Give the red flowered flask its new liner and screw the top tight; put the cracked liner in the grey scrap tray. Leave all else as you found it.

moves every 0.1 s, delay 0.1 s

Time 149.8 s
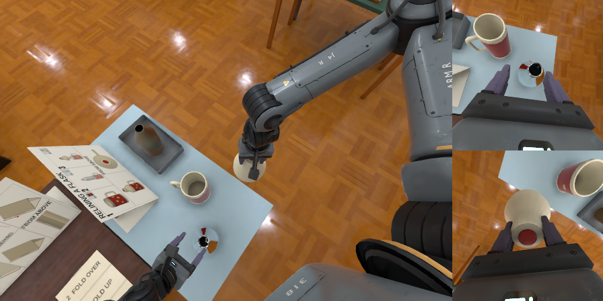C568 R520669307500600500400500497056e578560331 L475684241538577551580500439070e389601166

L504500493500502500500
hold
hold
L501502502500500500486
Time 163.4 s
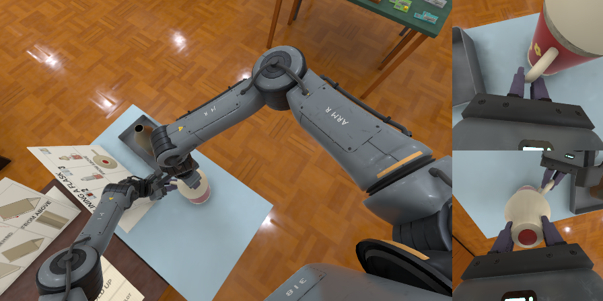C568 R468690296500600500436500577056e526585320 L446731301558577526541500409018e425619230

R498502501500558501500
R498502501500558501500
R498502501501559501500e505513498
R499502501501559501500e501505499
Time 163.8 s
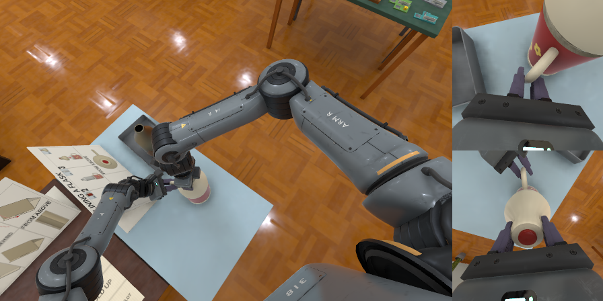C568 R468690296501600500518500598056e530592319 L446731301558577526541500409018e425619230

R499501501501559501500e499498500
R499501501501558500500e499500499
R498501501501558500500e498499499
R499501501501559500500e500500500
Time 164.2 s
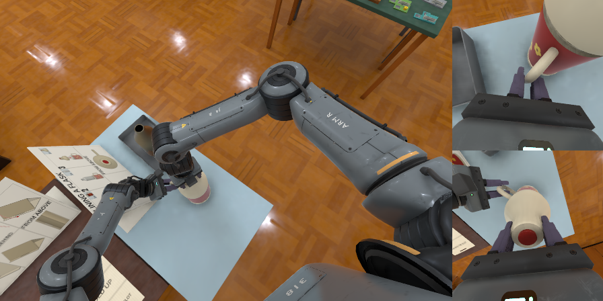C568 R468691296501600500588500548056e530593319 L446731301558577526541500409018e426619230

R499501501500559500500e499500500
R499501501500558500500e499499500
R499501501500558500500e499501499
R499500501500558500500e499501499
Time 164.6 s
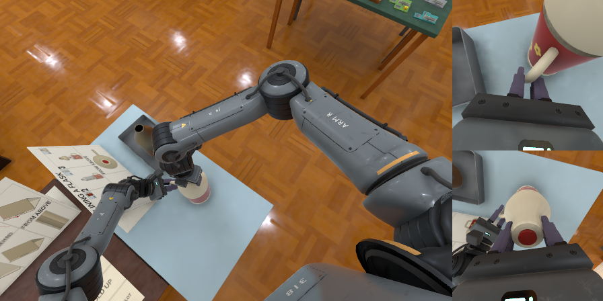C568 R467691296500600500593500462056e530593319 L446731301558577526541500409018e425619230

R499500501500558500500e500503499
R499500501500559500500e500500500
R500500501500558500500e501502500
R500500500499558500500e500501500
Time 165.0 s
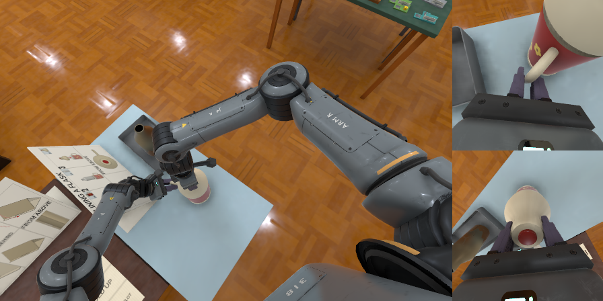C568 R467691296500600499529500404056e531594319 L446731301558577526541500409018e426619230

R499500500499558500500
R499500500499558500500e501502500
R499500500499558500500e503501501
R499500500499555501500
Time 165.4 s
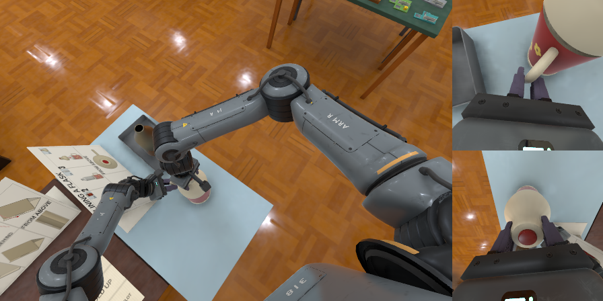C568 R467691296500600500444500417056e531595319 L446731301558577526541500409018e425619230

R500500500499541501500
R499500500499526501500
R498500500499520501500e508520494
R498501500499517501500e514539486
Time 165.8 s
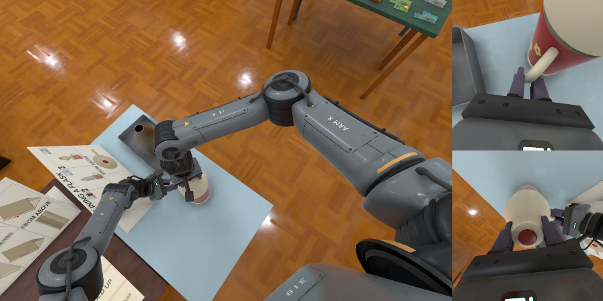C568 R467691296500600500409500459056e533598318 L446731301558577526541500409018e425619230

R499501500499510501500e512532488
hold
R499501501
hold
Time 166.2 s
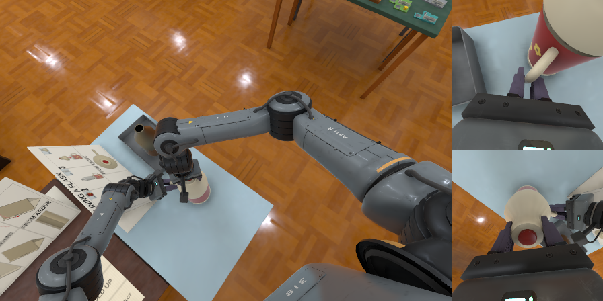C568 R467691296500600500404500472056e536609314 L446731301558577526541500409018e425619230

R499502500500500501510
hold
hold
hold
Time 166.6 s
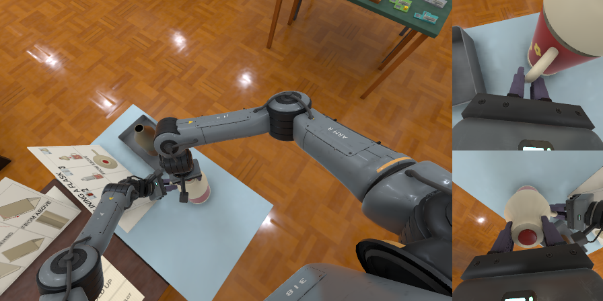C568 R467691296500600500404500472056e536609314 L446731301558577526541500409018e425619230

hold
hold
R501499499500497500500
R501498499500484500500e497485507
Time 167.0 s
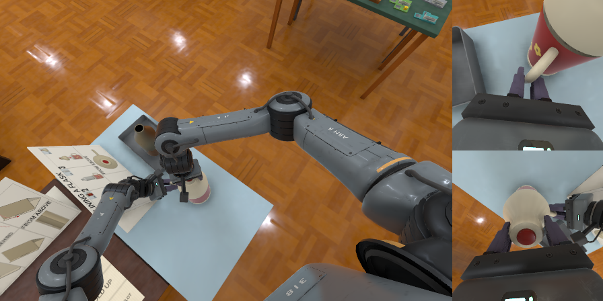C568 R467691296499600500404499471066e536609314 L446731300558577526541500409018e425619230

R500499499500469500500e490468513
R500499501500456500500e490465513
R501500500500448500500e489468509
R501500499500445500500e491473506
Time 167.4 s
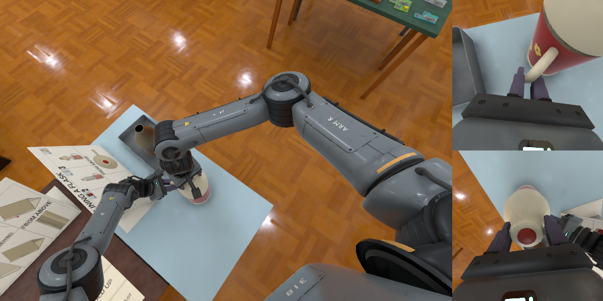C568 R467691296499600500432499427066e533599318 L446731300558577526541500409018e426619230

R500500500500443500500
R500500500500443500500
R500500500500443500500
R500499500500444500500
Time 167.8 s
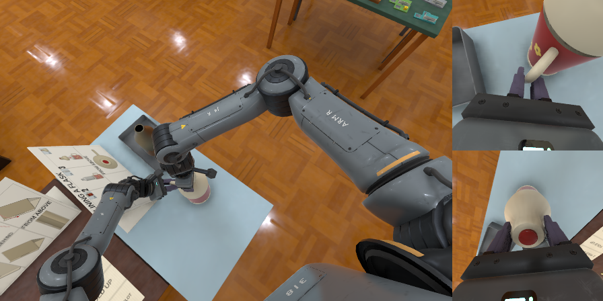C568 R467691296500600499511499401066e529590320 L446731300558577526541500409018e426619230

R501499500500444500500
R501500500500443500500
R500500500500443500500e490483498
R500500500500444500500
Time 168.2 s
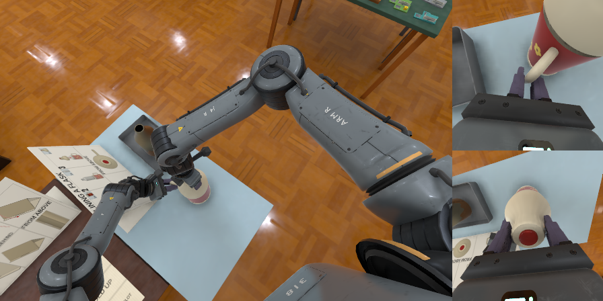C568 R467691296501600499583499444066e526584319 L446731300558577526541500409018e426619230

R500500501501443500500e488480496
R500500501501443500500
R500500500500444500500e493489497
R501500500500444500500e500498500
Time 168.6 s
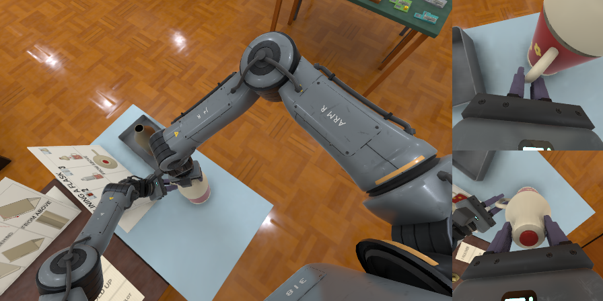C568 R467691296501600501596499527066e520576318 L446731300558577526541500409018e425619230

R500500500500443500500e500499500
R500500500500443500500e500499500
R500500500500444500500e502499501
R500500500500444500500e502501501
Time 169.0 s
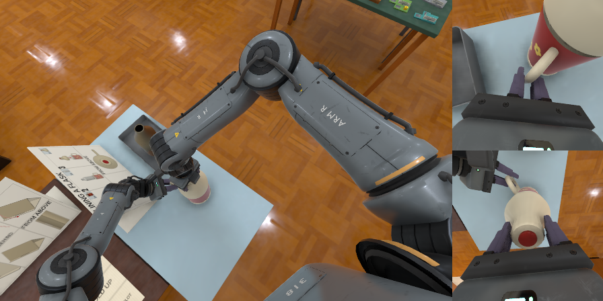C568 R467691296500600501541499591066e520575318 L446731300558577526541500409018e425619230

R500500500500443500500e502500501
R500500500500443500500e502498501
R500500501500443500500e502498501
R499500500500444500500e502501501
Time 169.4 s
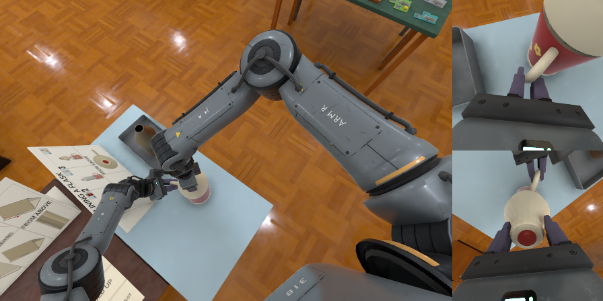C568 R467691296499600501457499590066e521575318 L446731300558577526541500409018e426619230

R500500500500444500500e502499501
R500500500500444500500e500498500
R500499500500443500500
R500500500500443500500
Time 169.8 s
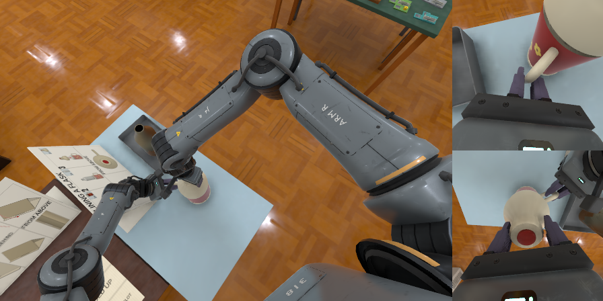C568 R467691296499600500404499527066e521574318 L446731300558577526541500409018e426619230

R500500500500445500500
R500500499500453500500e484478489
R499499498500463500460e469464473
R500499499501479500460e472467473
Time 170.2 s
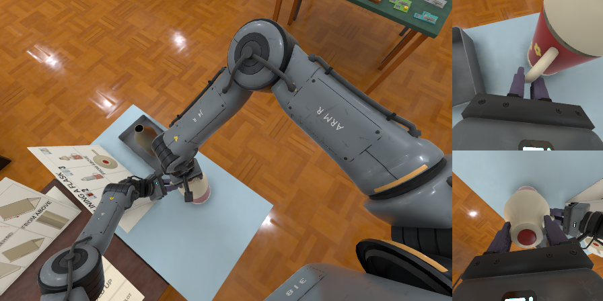C568 R467691295499600499412499452066e515566314 L446731300558577526541500409018e426619230

R501499500501493500460
hold
R499499500499500500490
R499499500499500500490
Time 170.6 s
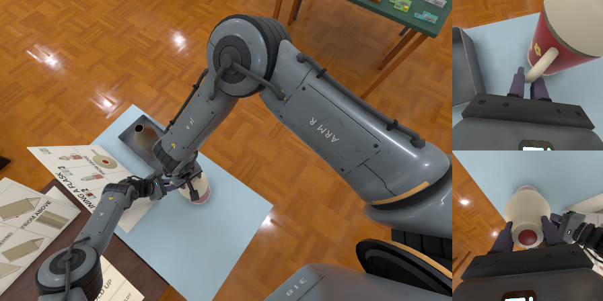C568 R467691295499600500419499442056e508558307 L446731300558577526541500409018e425619230

R499499500500501500490
R499500501499512500500
R499500502499527501500
R499501501499542501500e517518517
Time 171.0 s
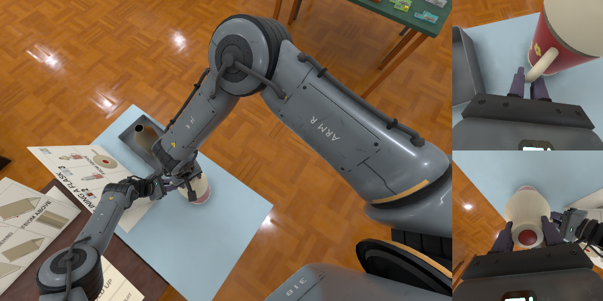C568 R467691295499600500412499453056e508559308 L446731300558577526541500409018e425619230

R499501500500552500500e526532522
R499501501499556501500e529537523
R500501502499557501500e526534517
R500501501499557501500
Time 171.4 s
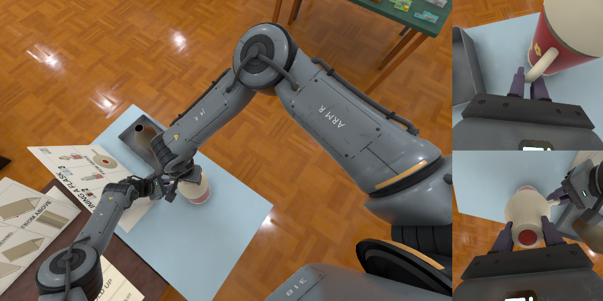C568 R467691296499600500404499528056e517570316 L446731301558577526541500409018e425619230

R499501501500557501500 L501500500500500500500
R499501501500557501500
R499501501500557501500
R499501501500556501500
